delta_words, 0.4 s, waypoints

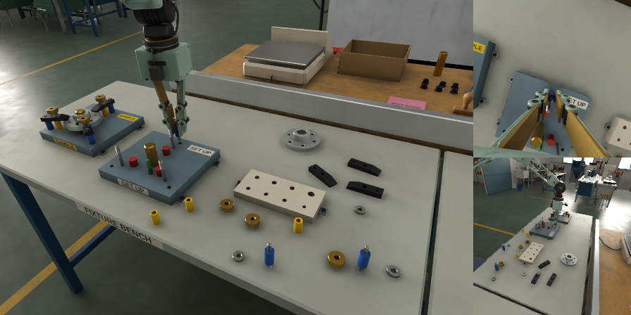R -203 491 858, 1 100 0, 95 -1 -30, 19. Base. Camera 579, -3 58 81, 100 5 0

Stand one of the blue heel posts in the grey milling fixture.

R down 3 tipaway 0 close 9 B500500500
